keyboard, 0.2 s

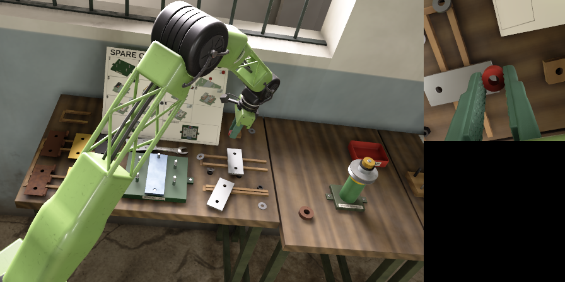R 214 926 1032, -20 98 0, -1 0 100, 21. Base. Camera 1003, 11 68 73, 99 -15 0

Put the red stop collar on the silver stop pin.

> a42 f1 s19 x11
